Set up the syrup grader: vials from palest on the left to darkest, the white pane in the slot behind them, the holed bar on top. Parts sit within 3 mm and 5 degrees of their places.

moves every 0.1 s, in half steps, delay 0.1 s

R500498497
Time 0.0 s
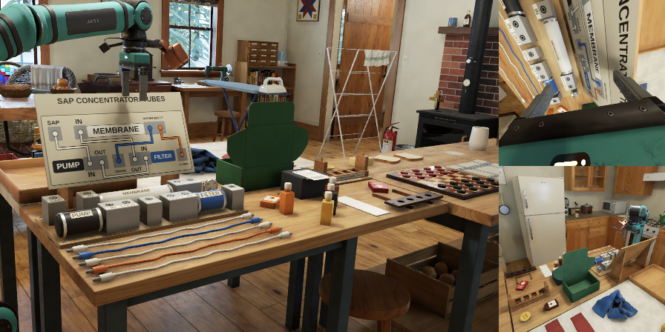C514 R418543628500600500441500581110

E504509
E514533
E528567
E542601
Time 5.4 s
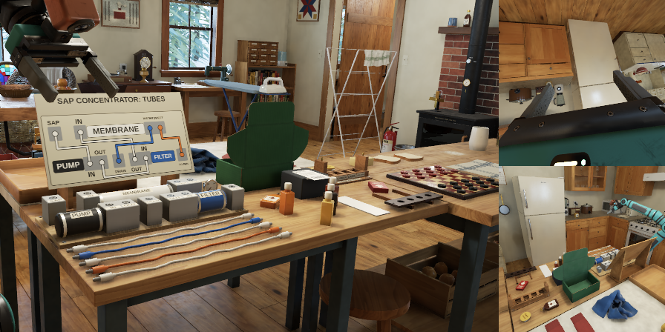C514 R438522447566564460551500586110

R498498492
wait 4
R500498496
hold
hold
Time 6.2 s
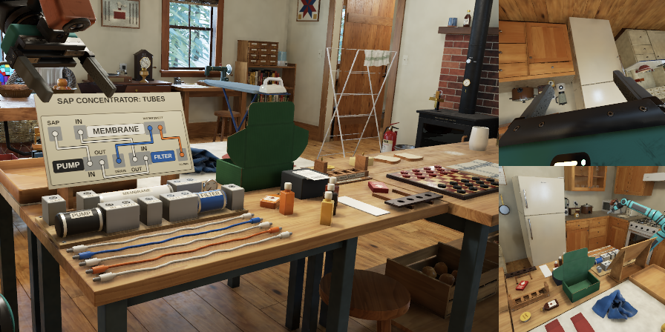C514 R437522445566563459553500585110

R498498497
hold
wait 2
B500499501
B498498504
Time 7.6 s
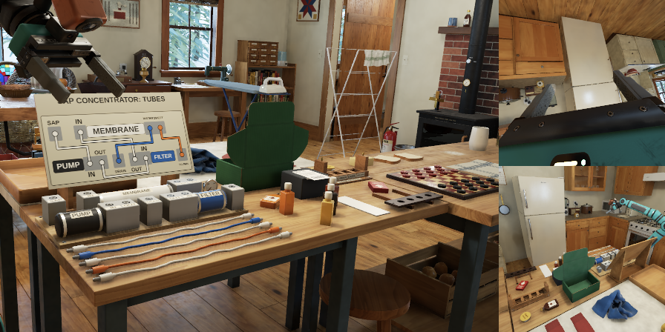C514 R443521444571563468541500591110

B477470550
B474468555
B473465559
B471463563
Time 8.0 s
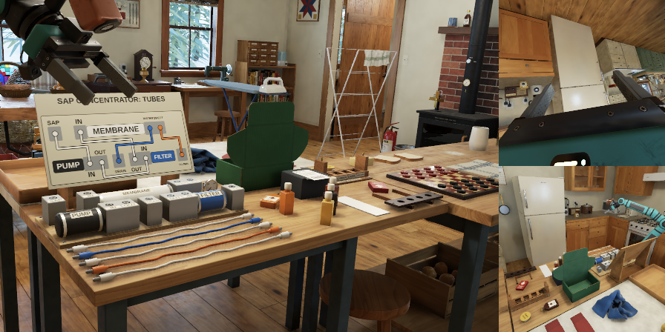C514 R450522444575563479527500596110

B470460567
B468458571
B467456574
B466454577
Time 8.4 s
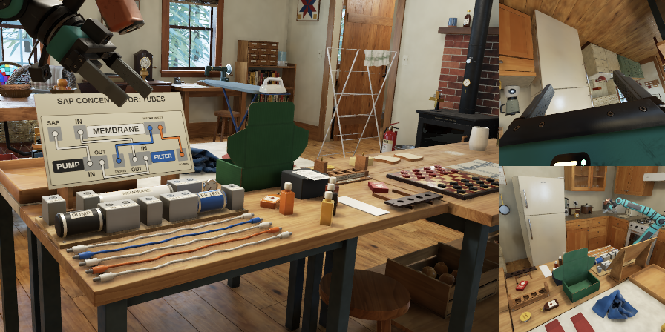C514 R460521445578563494508500600110

B465453580
B464451582
B463450584
B462448586
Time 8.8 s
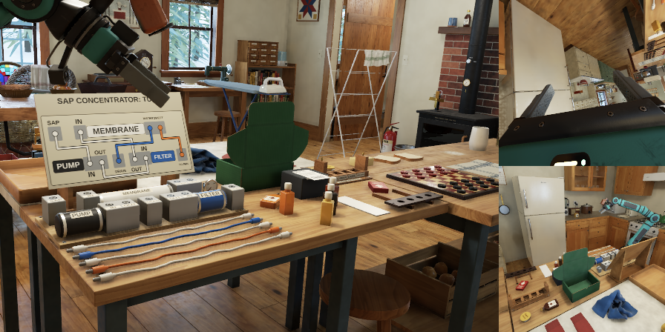C514 R470521449577563512484500599110

B461448587
B461447588
B461446589
B461446590
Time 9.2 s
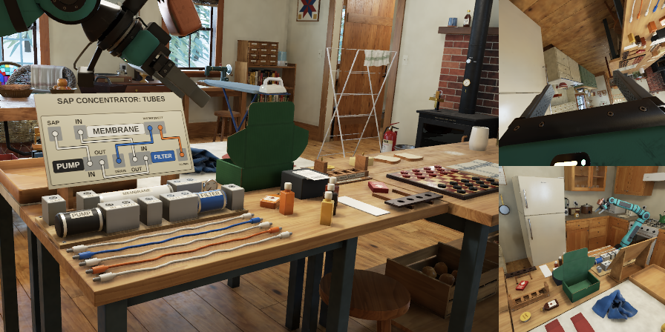C514 R480521456571563531460500592110

B460446590
B460446590
B461446589
B462447588
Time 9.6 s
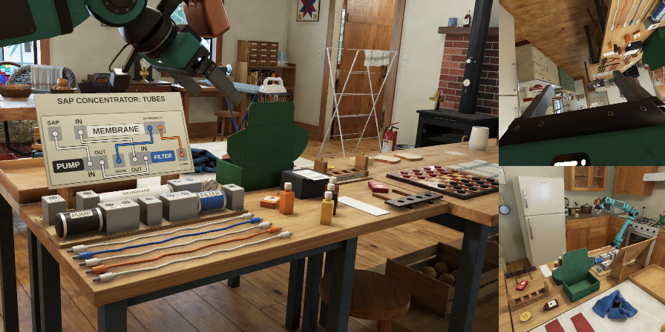C514 R488521465561563549437500578110

B462448587
B462449586
B463450584
B464451581
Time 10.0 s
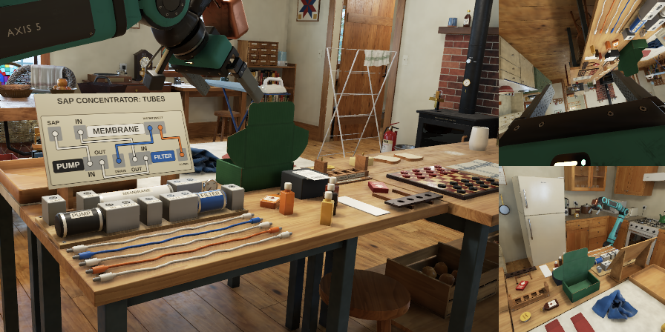C514 R494521477546563563420500560110

B465453579
B466455576
B467457573
B469458570
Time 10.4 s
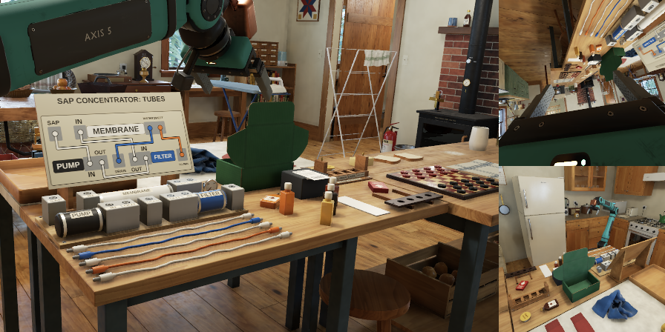C514 R496521487531563571408500540110

B470460567
B472463562
B473466558
B475469554
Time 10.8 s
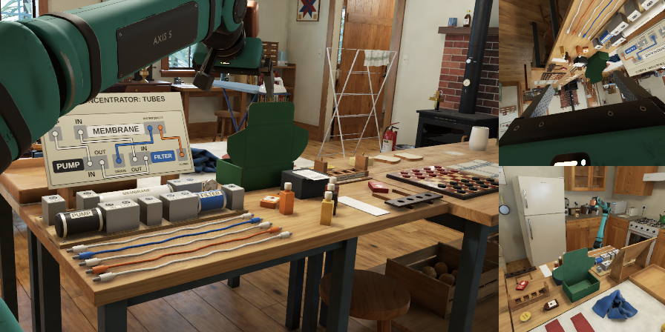C514 R496522497517563576402500522110

B477471550
B480474545
B482476540
B484480535
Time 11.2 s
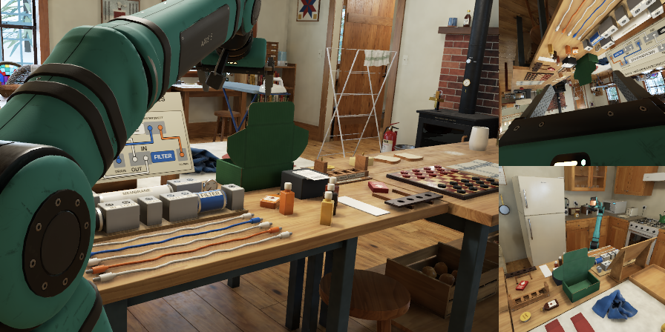C514 R495522503506563578400500508110

B486483530
B488486525
B490489519
B493492514
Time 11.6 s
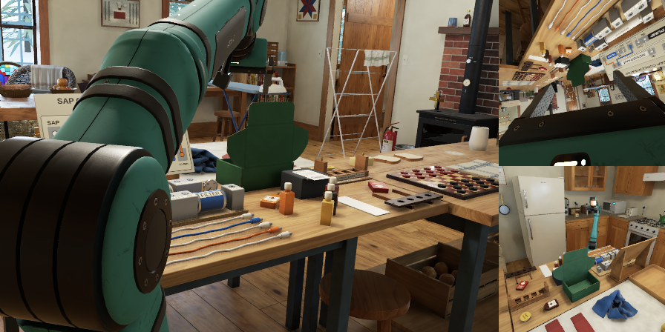C514 R493522507499563578400500499110

B496495509
hold
B498498501
B495496502
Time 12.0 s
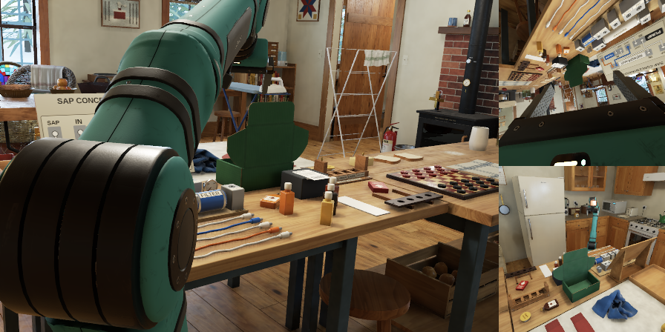C514 R493522508498563578400500497110

B490493504
B486490506
B482487508
B479484510
